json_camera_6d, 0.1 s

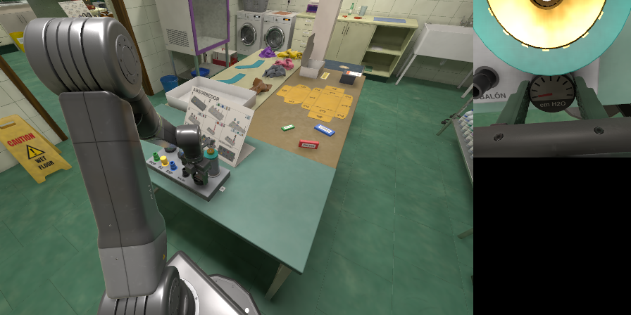R -153 88 785, 0 70 71, 86 37 -36, 51. Base. Head -52 45. Camera 696, 0 -71 -71
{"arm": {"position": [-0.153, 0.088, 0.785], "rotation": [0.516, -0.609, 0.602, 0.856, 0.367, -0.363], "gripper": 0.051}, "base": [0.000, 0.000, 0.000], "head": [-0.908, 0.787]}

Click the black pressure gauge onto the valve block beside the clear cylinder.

{"arm": {"position": [-0.153, 0.091, 0.788], "rotation": [0.516, -0.609, 0.602, 0.856, 0.367, -0.363], "gripper": 0.041}, "base": [0.000, 0.000, 0.000], "head": [-0.908, 0.786]}
